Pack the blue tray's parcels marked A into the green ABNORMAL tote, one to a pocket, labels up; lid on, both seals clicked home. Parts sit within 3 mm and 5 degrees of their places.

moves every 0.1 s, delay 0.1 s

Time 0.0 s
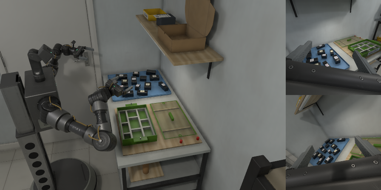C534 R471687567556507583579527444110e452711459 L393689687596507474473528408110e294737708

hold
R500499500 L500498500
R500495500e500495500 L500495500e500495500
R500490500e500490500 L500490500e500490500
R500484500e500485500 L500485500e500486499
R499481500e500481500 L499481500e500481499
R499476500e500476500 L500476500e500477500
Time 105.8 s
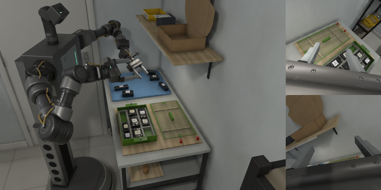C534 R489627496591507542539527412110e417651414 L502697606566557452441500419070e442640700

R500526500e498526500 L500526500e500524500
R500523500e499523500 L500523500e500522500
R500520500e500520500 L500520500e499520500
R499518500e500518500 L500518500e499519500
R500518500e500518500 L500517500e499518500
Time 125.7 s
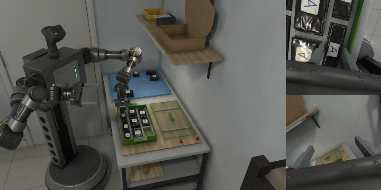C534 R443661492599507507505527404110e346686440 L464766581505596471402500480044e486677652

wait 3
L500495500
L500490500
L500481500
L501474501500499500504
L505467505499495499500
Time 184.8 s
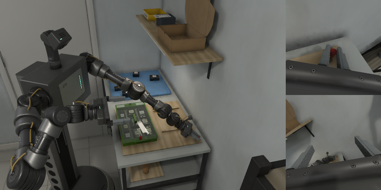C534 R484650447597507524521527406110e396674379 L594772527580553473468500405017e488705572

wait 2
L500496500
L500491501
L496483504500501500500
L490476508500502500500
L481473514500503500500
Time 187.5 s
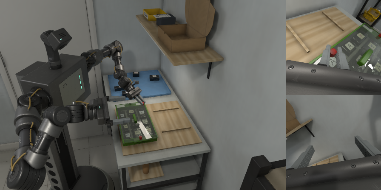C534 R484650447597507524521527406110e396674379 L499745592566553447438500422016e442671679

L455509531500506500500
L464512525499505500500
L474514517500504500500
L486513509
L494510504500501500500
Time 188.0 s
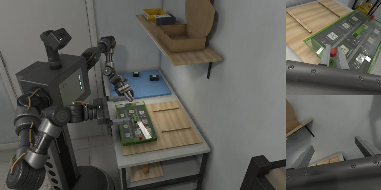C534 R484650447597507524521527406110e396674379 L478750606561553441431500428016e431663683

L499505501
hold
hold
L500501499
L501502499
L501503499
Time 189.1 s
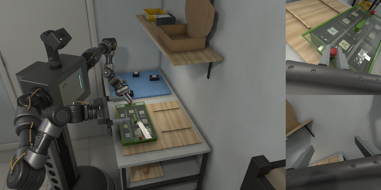C534 R484650447597507524521527406110e396674379 L477754607561552441430500428016e433666682

hold
hold
hold
hold
hold
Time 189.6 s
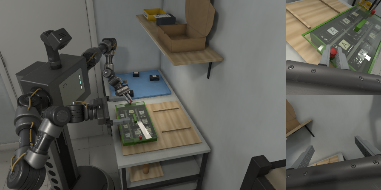C534 R484650447597507524521527406110e396674379 L477754607561553441430500428016e433666683

L500499500
L500497500
L500496500
L500496500
hold
hold
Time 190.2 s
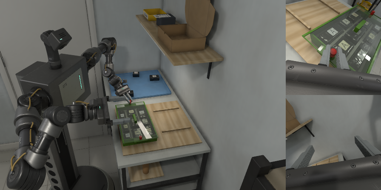C534 R484650447597507524521527406110e396674379 L477753607561553441430500428016e432665683

hold
hold
hold
L500500501
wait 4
L500501500
L500503500
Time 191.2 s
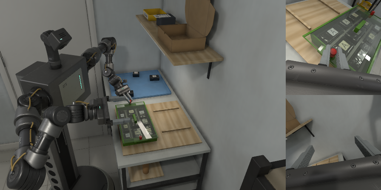C534 R484650447597507524521527406110e396674379 L477753607561553441430500428016e432664683

L499506500
L499507500
L500506500501500500500
L500506499
L500506499
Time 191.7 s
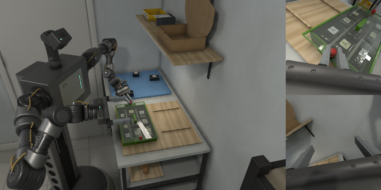C534 R484650447597507524521527406110e396674379 L477755607561553441430500428016e434667682

L500505500
hold
L500500500
hold
hold
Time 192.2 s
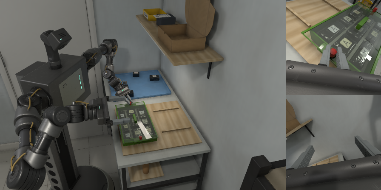C534 R484650447597507524521527406110e396674379 L477757607561553441430501428016e435668682

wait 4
L500502499
L501505498
L501507498
L502509498
L502511497
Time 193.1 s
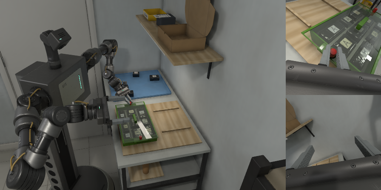C534 R483650447597507524521527406110e397674379 L477757607562552441431501428016e435669682

L503513496
L503515496
L503515496
R503501500 L502501500500500501500
L501501500501500502500
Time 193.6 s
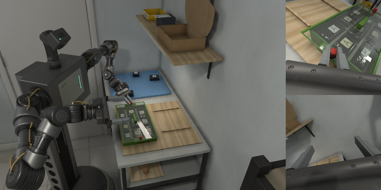C534 R483650447597507524522527406110e397674379 L477758607562551441431501428016e436670681

hold
L500501499
R499499501 L499501500501500500500
hold
hold
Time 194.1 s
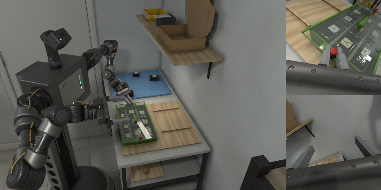C534 R484650447597507524521527406110e397674379 L478758607562552441431500428016e436670681

L500500500500500500500
L499500500501500501500
hold
hold
L499500500500500500500
hold
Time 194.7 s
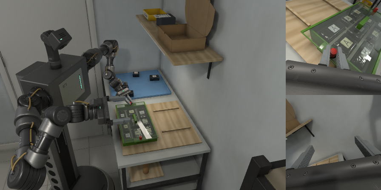C534 R484650447597507524521527406110e397674379 L478758607561553441430500428016e436669682

L498500500501500501515
hold
hold
hold
hold
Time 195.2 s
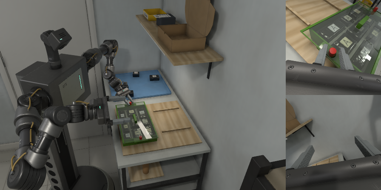C534 R484650447597507524521527406110e397674379 L477758607561553441430500428031e435669682

hold
hold
hold
L501500499
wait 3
L499497500
L499492500
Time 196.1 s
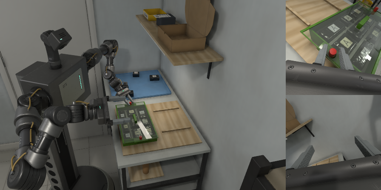C534 R484650447597507524521527406110e397674379 L477758606561553441431500428031e435669682

L499483501
L498476502500501500507
L494468506
L490463510500500500517
L486460514
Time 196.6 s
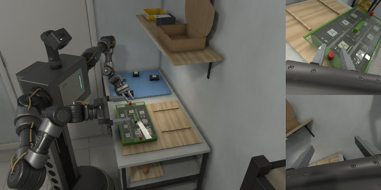C534 R484650447597507524521527406110e397674379 L476749608560554441430500429038e429660684

L483460516500500500510
L483463516
L485467514
L489476510
L493485507e483482495
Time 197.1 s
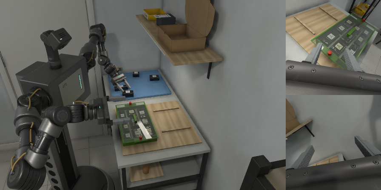C534 R484650447597507524521527406110e397674379 L468729615561554441430500428059e412637683

hold
L500498501
hold
hold
hold
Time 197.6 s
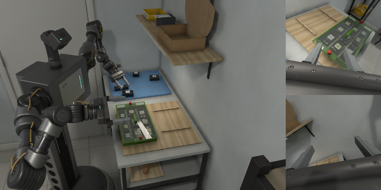C534 R484650447597507524521527406110e397674379 L467725617561554441430500428059e408632681

hold
hold
hold
hold
hold
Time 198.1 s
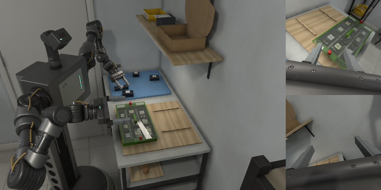C534 R484650447597507524521527406110e397674379 L467726617561554441430500428059e408632682

hold
hold
hold
hold
hold
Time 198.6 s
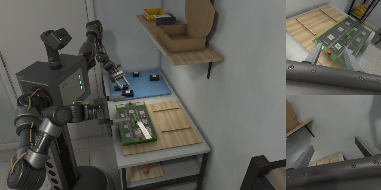C534 R484650447597507524521527406110e397674379 L467726617561554441430500428059e408632682

done
